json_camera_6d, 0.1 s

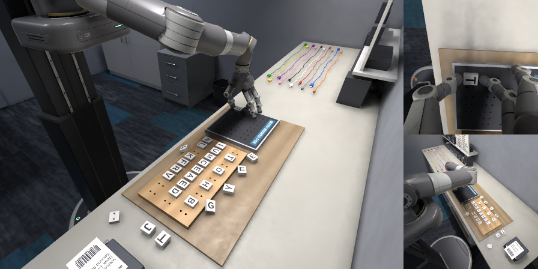R 175 -135 1072, 2 80 60, 81 34 -48, 37, tips 0 -31 176, 30 95 176, 0 29 178, -30 96 176. Camera 1373, -2 -80 -60
{"arm": {"position": [0.175, -0.135, 1.072], "rotation": [0.585, -0.496, 0.642, 0.811, 0.339, -0.478], "gripper": 0.037, "thumb": [0.000, -0.031, 0.176], "index": [0.030, 0.095, 0.176], "middle": [0.000, 0.029, 0.178], "ring": [-0.030, 0.096, 0.176]}}

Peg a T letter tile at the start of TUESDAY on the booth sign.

{"arm": {"position": [0.175, -0.138, 1.070], "rotation": [0.585, -0.496, 0.642, 0.811, 0.339, -0.478], "gripper": 0.038, "thumb": [0.000, -0.032, 0.176], "index": [0.030, 0.095, 0.176], "middle": [0.000, 0.029, 0.178], "ring": [-0.030, 0.095, 0.176]}}
